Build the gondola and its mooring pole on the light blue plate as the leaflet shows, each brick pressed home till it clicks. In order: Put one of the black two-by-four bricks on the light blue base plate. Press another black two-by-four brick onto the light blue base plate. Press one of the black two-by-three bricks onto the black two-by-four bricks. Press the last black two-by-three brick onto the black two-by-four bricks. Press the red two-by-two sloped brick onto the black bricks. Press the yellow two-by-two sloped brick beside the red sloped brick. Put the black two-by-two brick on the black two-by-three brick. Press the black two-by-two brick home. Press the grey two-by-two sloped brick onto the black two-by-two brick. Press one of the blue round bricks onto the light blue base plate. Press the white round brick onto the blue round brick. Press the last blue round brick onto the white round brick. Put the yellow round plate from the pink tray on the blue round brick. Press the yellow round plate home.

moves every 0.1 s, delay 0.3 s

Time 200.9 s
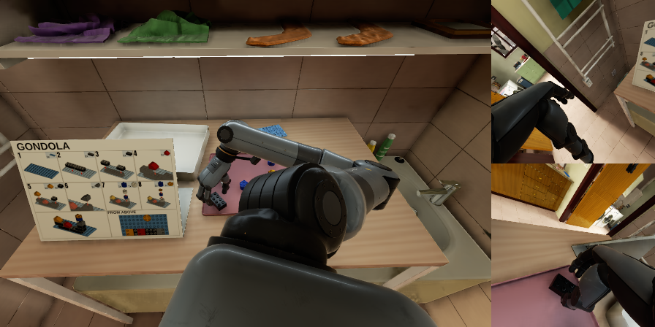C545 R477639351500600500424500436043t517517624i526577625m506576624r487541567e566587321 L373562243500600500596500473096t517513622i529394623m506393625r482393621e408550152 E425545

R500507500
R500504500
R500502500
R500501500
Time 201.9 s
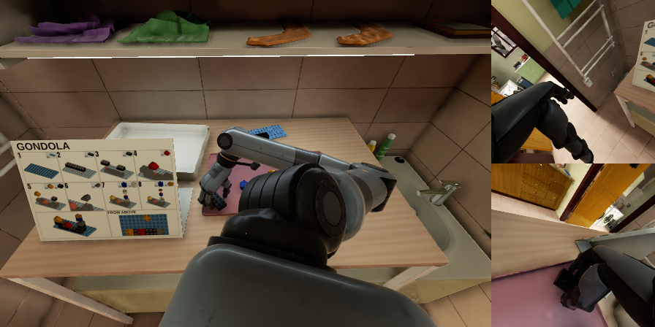C545 R477644351500600500424500436043t517517624i526577625m506576624r487541567e566588320 L373562243500600500596500473096t517513622i529394623m506393625r482393621e408550152 E425545

Rt500504500i499494500m500495500
Rt500504500i499494500m500495500
Rt500501500i500499500m500499500
Rt501511497i500495498m500496498r500500499
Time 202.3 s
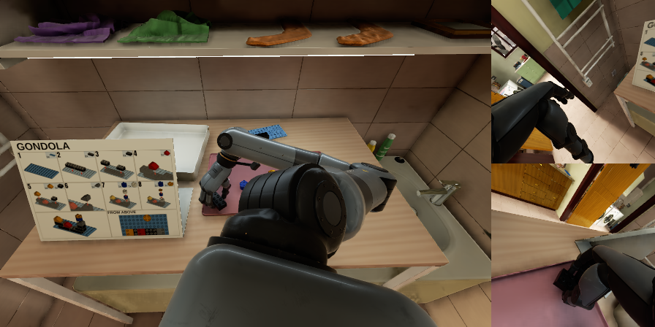C545 R477644351500600500424500436031t517523624i526570625m506570624r487541567e566588320 L373562243500600500596500473096t517513622i529394623m506393625r482393621e408550152 E425545

Rt502522494i499490497m500492497r500500497
Rt503529490i499485495m500487495
Rr500500497
R500499500i499484496m500486495r500500497
R500496500r500500497
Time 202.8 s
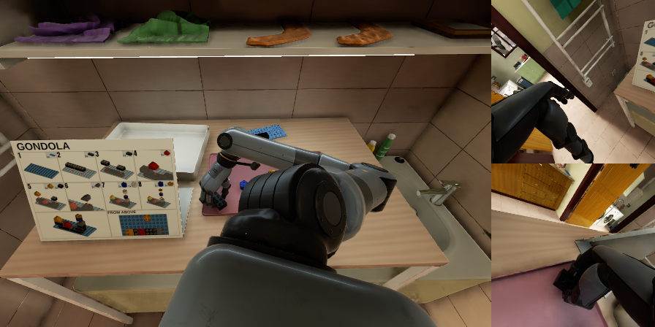C545 R477644351500600500424500435026t517525623i525568625m506568624r487541565e566588320 L373562243500600500596500473096t517513622i529394623m506393625r482393621e408550152 E425545

R501491502500501500500r500500497
R504486505500503500500
R509480514500509500500r500501497
R516477525500515501500e509493493
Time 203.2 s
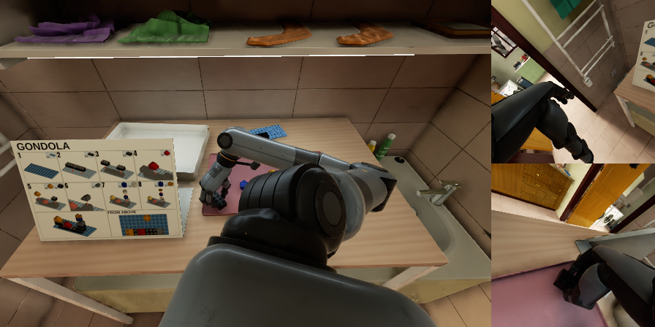C545 R477642351500600500424500436026t516526623i525568625m506568624r487541561e566588320 L373562243500600500596500473096t517513622i529394623m506393625r482393621e408550152 E425545

R523480538500522501500e510494491
R529485548500528500500r500501498
R533490554500532500500
R534495556500533500500
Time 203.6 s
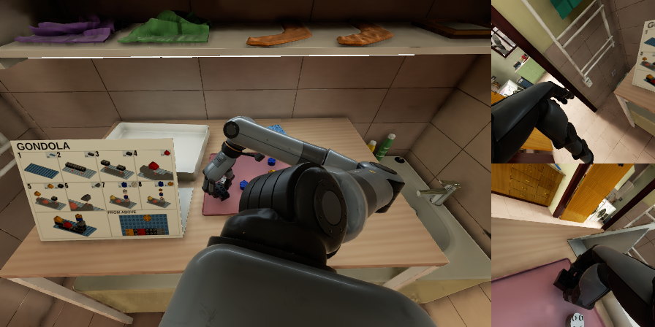C545 R481635358500600500416500446026t516526623i525568625m506568624r487542558e568586319 L373562243500600500596500473096t517513622i529394623m506393625r482393621e408550152 E425545

R535499557500533500500
R535500557500533500500
R534500557500534500500e498497505
R534500557500534499500
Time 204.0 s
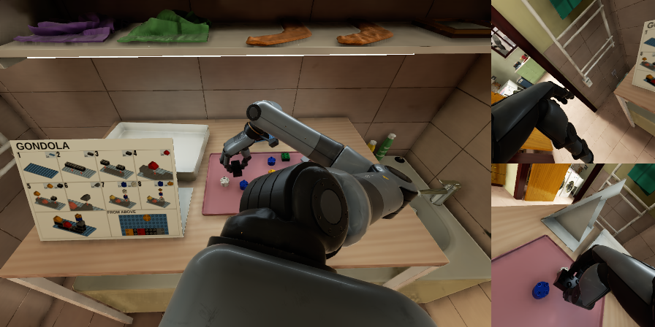C545 R496630383499600500400499494026t516526623i525568625m506568624r486543556e571585315 L373562243500600500596500473096t517513622i529394623m506393625r482393621e408550152 E425545

R534501556501533499500
R534501557501533499500
R534501558501534500500
R533503557501534500500
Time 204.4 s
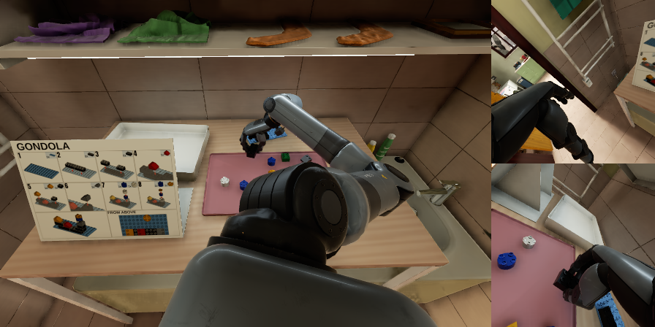C545 R511630407500600499410500543026t516526623i525568625m506568624r486543556e569585319 L373562243500600500596500473096t517513622i529394623m506393625r482393621e408550152 E425545

R531506553501532499500
R528509549501528499500
R521511538501522499500
R515513526501516499500
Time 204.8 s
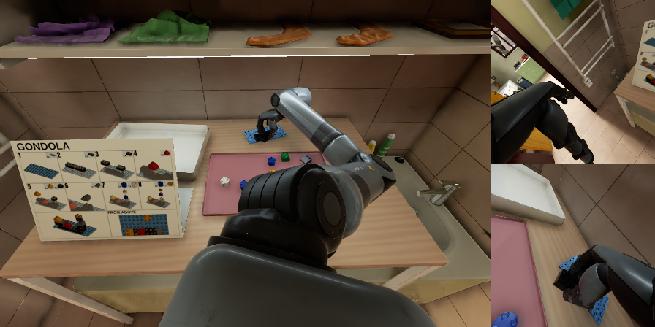C545 R526631431499600499441500581026t516526623i525568625m506568624r486543556e562584328 L373562243500600500596500473096t517513622i529394623m506393625r482393621e408550152 E425545

R508514514501508499500
R502514506501503499500
R500511502
R500508500
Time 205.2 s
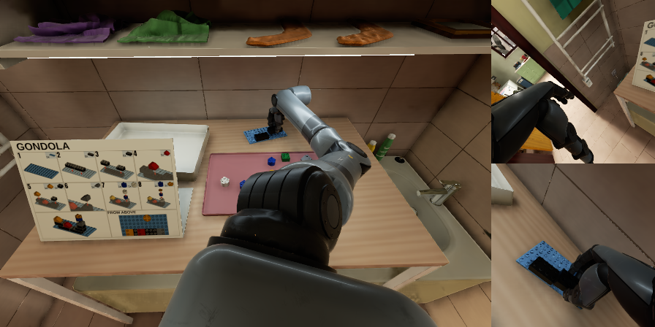C545 R535636445499600499467500595026t516526623i525568625m506568624r486543556e554585335 L373562243500600500596500473096t517513622i529394623m506393625r482393621e408550152 E425545

R499505500
hold
hold
hold
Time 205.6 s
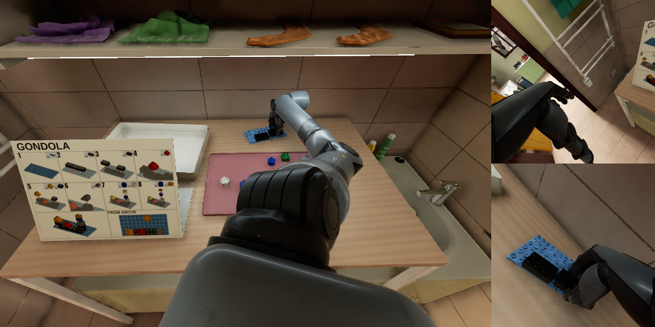C545 R536641446500600500469500595026t516526623i525568625m506568624r486543556e553586335 L373562243500600500596500473096t517513622i529394623m506393625r482393621e408550152 E425545

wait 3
R498500498502500500500
R497500497503500501500
R498500497
R499500499
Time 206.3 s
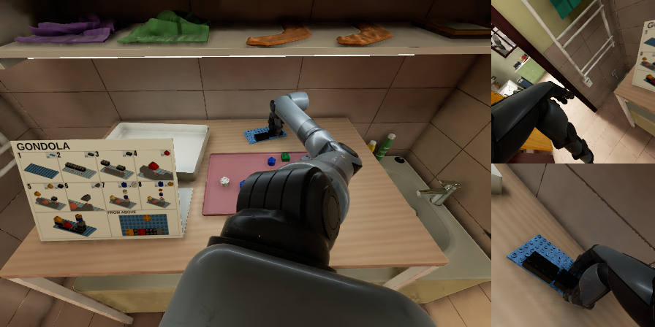C545 R535641447500600500468500595026t516526623i525568625m506568624r486543556e553586335 L373562243500600500596500473096t517513622i529394623m506393625r482393621e408550152 E425545

R500502500
hold
R500502501
R500502501
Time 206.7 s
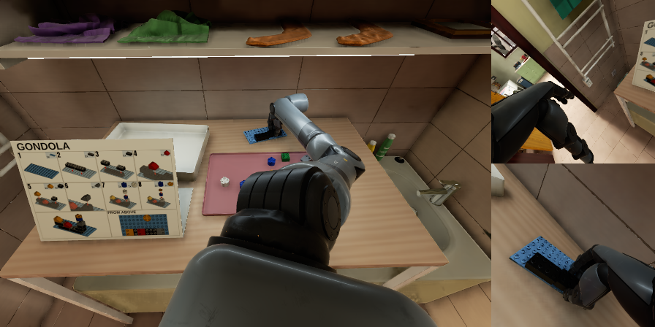C545 R534641446499600503469497595026t516526623i525568625m506568624r486543556e554587334 L373562243500600500596500473096t517513622i529394623m506393625r482393621e408550152 E425545

R500501501
R500501501
R500503501
R500504501
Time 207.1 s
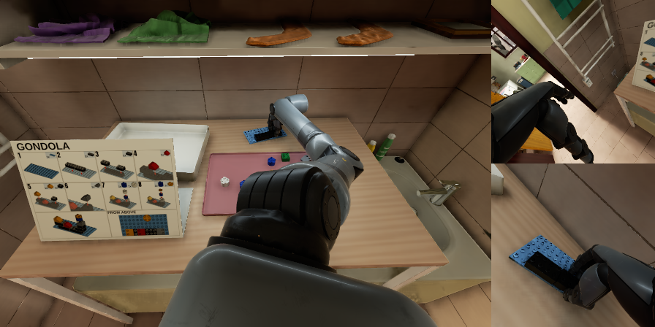C545 R534642446499600502469497595026t516526623i525567625m506568624r486543556e553588334 L373562243500600500596500473096t517513622i529394623m506393625r482393621e408550152 E425545

R500507500
R500510500
R500513500
R501516500
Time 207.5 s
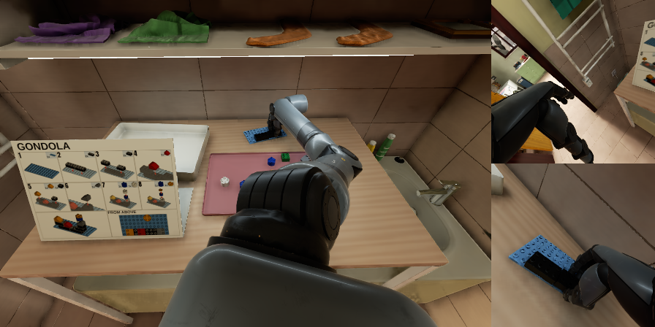C545 R534642447499600503468497595025t516525623i525567625m506568624r486543556e553588335 L373562243500600500596500473096t517513622i529394623m506393625r482393621e408550153 E425545

hold
R501515500
R501512500
R501508500
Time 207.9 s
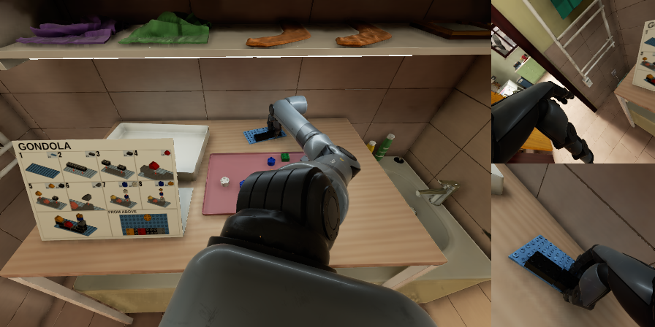C545 R534643448499600504468496595025t516525623i525567625m506567624r486543556e552588336 L373562243500600500596500473096t517513622i529394623m506393625r482393621e408550154 E425545

R501506500
R501504500
hold
hold
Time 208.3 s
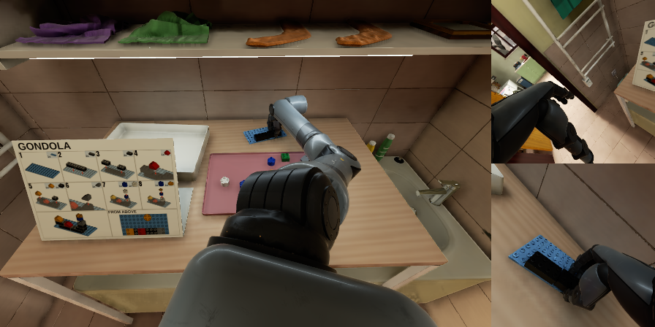C545 R534642447499600503468497595025t516525623i525567625m506567624r486543556e553588335 L373562243500600500596500473096t517513622i529394623m506393625r482393621e408550153 E425545

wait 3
R500501500
R500499500
R500498500501500500500
R500497500502500501500
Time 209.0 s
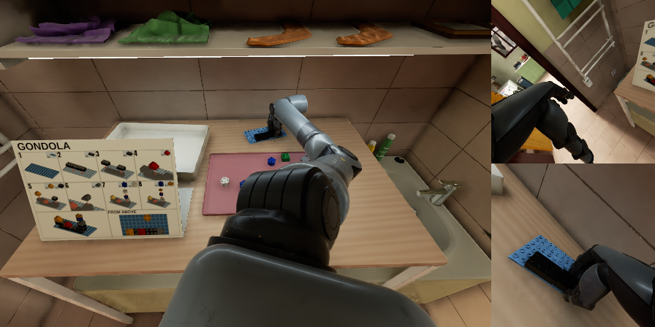C545 R534642447499600503468497595025t516525623i525567625m506567624r486543556e553588335 L373562243500600500596500473096t517513622i529394623m506393625r482393621e408550153 E425545

hold
hold
hold
hold
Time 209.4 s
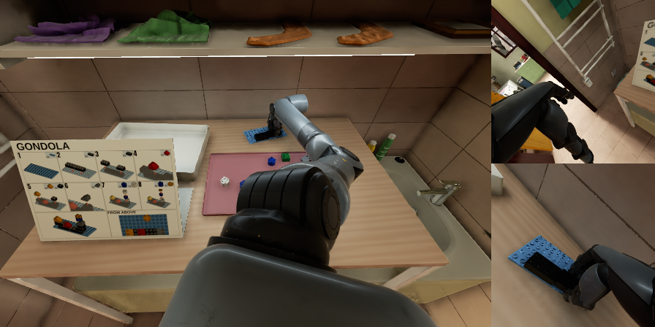C545 R534641447498600504469495595026t516525623i525567625m506567624r486543556e554588334 L373562243500600500596500473096t517513622i529394623m506393625r482393621e408550152 E425545

hold
hold
R500500498
R500501498499499499500
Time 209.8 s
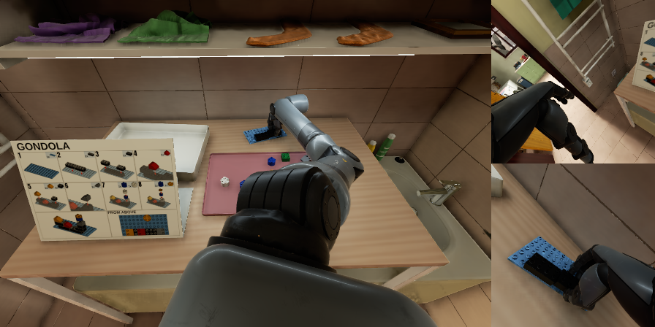C545 R534641447498600504469495595026t516525623i525567625m506567624r486543556e554588333 L373562243500600500596500473096t517513622i529394623m506393625r482393621e408550152 E425545

hold
R500501500
R499502501
R500502501
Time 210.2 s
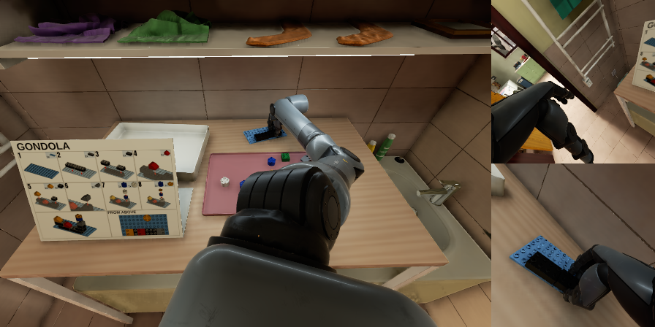C545 R534642446499600503468497595026t516525623i525567625m506567624r486543556e554588334 L373562243500600500596500473096t517513622i529394623m506393625r482393621e408550152 E425545

R500502501
R500502502
R501502502
R501502502
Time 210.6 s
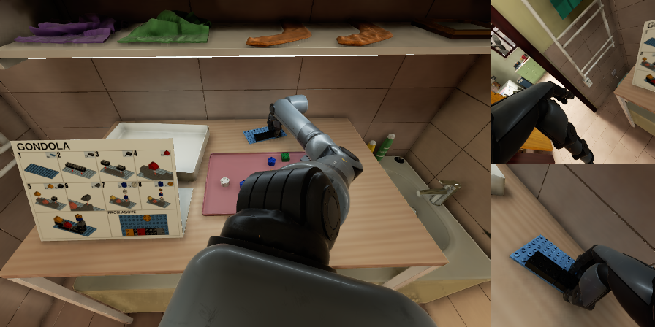C545 R534642447499600503468496595026t516525623i525567625m506567624r486543556e553588334 L373562243500600500596500473096t517513622i529394623m506393625r482393621e408550153 E425545

R500502501
R498502499
R499502498
R501502497
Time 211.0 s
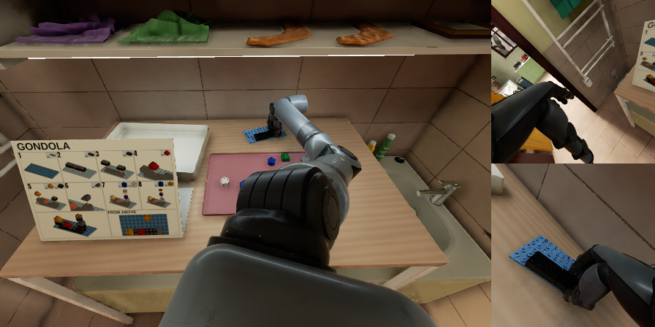C545 R534642447499600503468496595026t516525623i525567625m506567624r486543556e553588335 L373562243500600500596500473096t517513622i529394623m506393625r482393621e408550153 E425545

R503502497
R503502499
R502502501
R501502502
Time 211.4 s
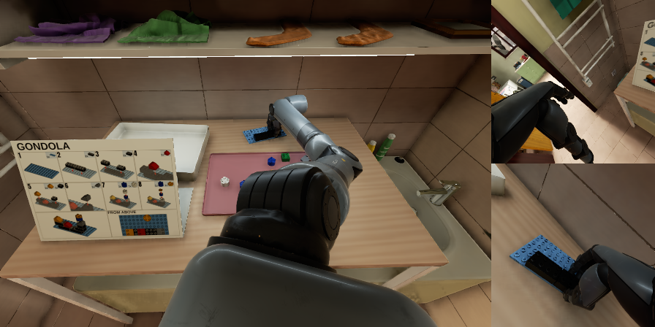C545 R534642446499600504468496595026t516525623i525567625m506567624r486543556e554588334 L373562243500600500596500473096t517513622i529394623m506393625r482393621e408550153 E425545

R500503502
R500505501
R500508500
R500512500
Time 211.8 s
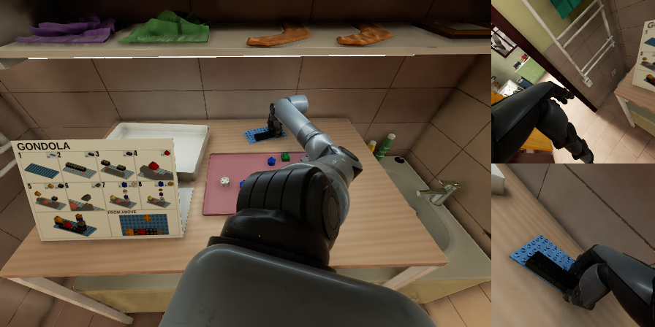C545 R534642447499600503468496595026t516525623i525567625m506567624r486543556e553588335 L373562243500600500596500473096t517513622i529394623m506393625r482393621e408550153 E425545

R501514500
R501517500
hold
hold
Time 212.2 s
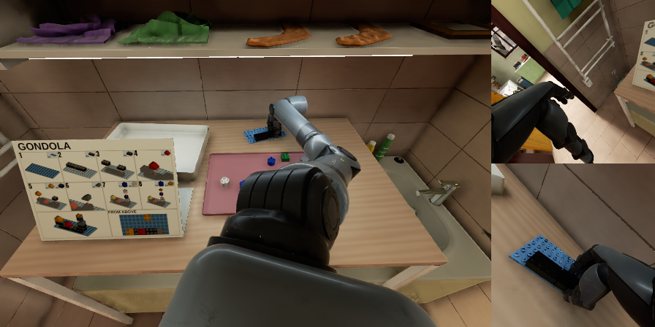C545 R534643448499600505468495594025t516525623i525567625m506567624r486543556e552588336 L373562243500600500596500473096t517513622i529394623m506393625r482393621e408550154 E425545

R501513501
R501509500e503498500
R501507500
R501506500
R501505500
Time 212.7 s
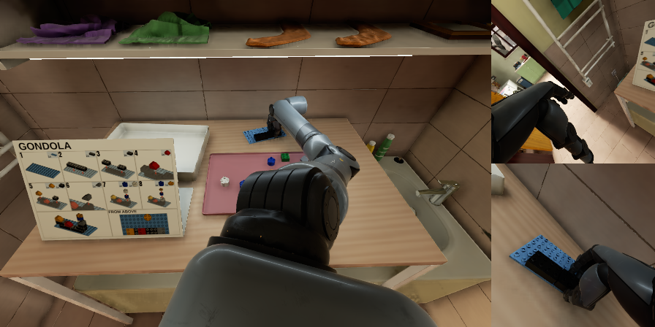C545 R534642448499600504468495595025t516525623i525567625m506567624r486543556e553588336 L373562243500600500596500473096t517513622i529394623m506393625r482393621e408550154 E425545

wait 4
R500502500
R500500500
R500499501500501500500
R500499501501501500500
